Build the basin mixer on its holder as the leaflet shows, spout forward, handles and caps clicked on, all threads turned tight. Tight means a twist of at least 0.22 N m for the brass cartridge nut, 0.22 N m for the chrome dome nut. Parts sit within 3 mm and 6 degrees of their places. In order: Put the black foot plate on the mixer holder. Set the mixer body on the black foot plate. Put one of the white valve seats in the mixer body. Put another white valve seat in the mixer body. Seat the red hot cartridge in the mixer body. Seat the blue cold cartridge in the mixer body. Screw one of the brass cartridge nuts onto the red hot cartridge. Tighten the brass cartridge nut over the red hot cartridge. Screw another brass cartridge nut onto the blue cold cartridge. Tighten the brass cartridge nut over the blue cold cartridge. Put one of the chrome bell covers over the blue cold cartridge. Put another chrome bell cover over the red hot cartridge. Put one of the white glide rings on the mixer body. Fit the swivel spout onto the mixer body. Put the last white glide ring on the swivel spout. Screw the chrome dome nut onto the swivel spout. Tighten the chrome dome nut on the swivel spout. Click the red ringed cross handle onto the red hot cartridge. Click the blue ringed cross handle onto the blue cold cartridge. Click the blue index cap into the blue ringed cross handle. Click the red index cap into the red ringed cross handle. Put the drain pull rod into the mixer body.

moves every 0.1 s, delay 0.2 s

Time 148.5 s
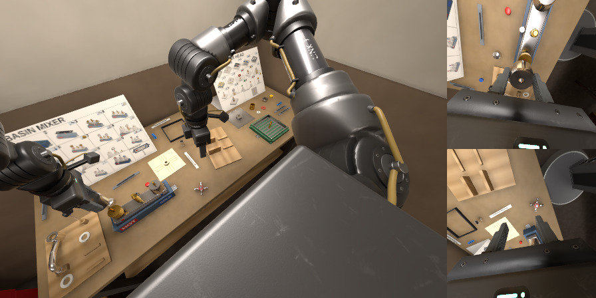C553 R480610334495600498542501409058e532518364 L404616285499600501566501425047e372522239

R534492519 L500503500
R522501512
R511506506
R504505502500500499500
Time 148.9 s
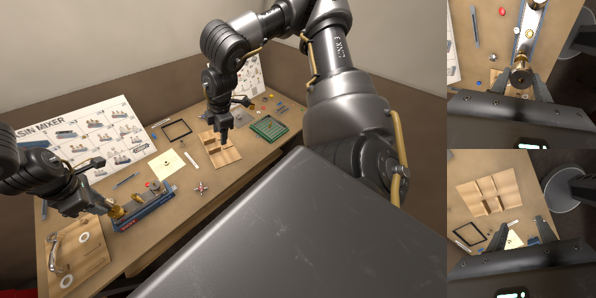C553 R498605343499600500542501409058e553517364 L406619284500600500564500423047e372524240

hold
hold
hold
R500500500
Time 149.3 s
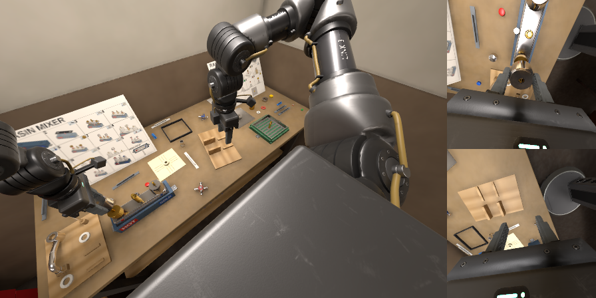C553 R501606345500600500542500409058e555518364 L406619284500600500564500423047e372524240

hold
L500504500
L499513500
L500521500
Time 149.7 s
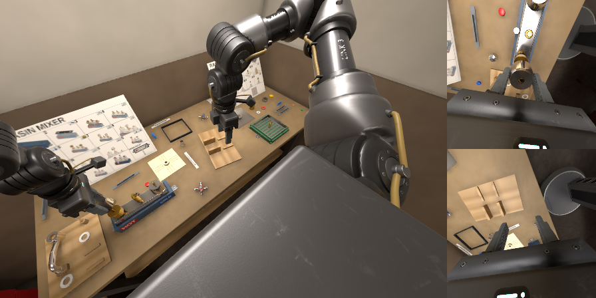C553 R500606345500600500542500409058e555518365 L406619284500600501564500423047e372524241

L500526500
L500522500
L500514500
L500506500
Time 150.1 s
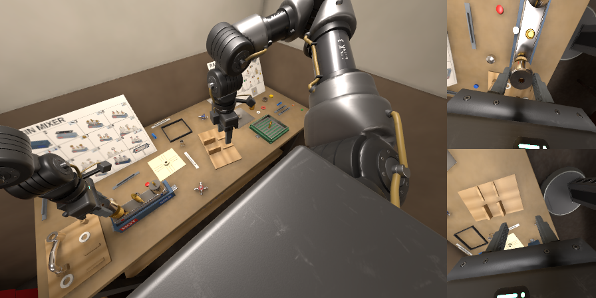C553 R500606345500600500542500409058e555518365 L406627284500600500564500423047e371530242

L500504500
L500503500
L500503500
L500503500
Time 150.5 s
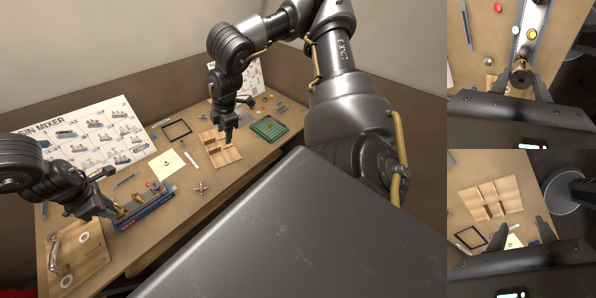C553 R500606345500600500542500409058e555518365 L406631285500600500564500423047e371533243

L500504500
L500505500
hold
hold
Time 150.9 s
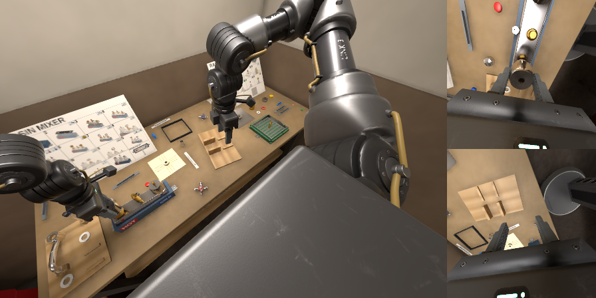C553 R500606345500600500542500409058e555518365 L406631285499600500564501423047e371533244

L500501499
L499498499
hold
hold
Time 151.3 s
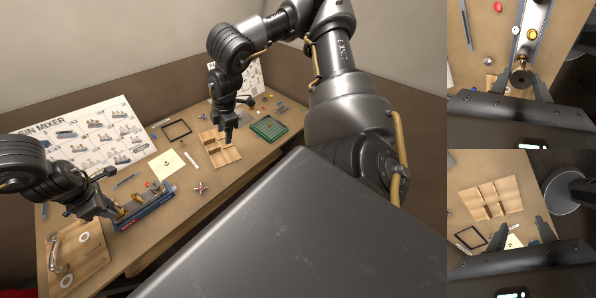C553 R500606345500600500542500409058e555518365 L406631285499600501564501423047e371533244

L500500500
L500502500
L500504500
L500504500
